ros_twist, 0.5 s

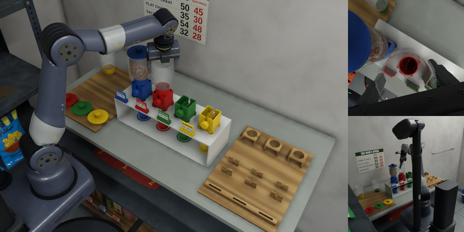R 555 -117 319, 17 19 -97, 75 -67 0, 87. Base. Camera -262 -751 1053, 59 42 -69, 58 -81 1

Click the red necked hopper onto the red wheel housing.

twist: {linear: {x: -0.002, y: 0.000, z: -0.001}, angular: {x: 0.00, y: 0.00, z: 0.00}}
gripper: {position: 0.108}
cmd_vel: {linear: {x: 0.000, y: 0.000}, angular: {z: 0.000}}
